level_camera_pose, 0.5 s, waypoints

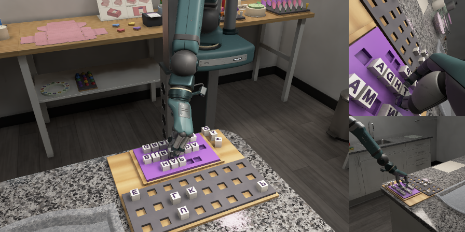R -7 522 640, -37 93 -6, 25 4 -97, 7, tips 14 32 124, 15 65 125, 6 44 68. Base. Camera 561, 0 54 84, 100 0 0
R498630410463593494525504403007t500500500i500500500m500500500 B500500500

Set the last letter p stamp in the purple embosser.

R498630410464593494525504403014t501493500i499502500m500499503
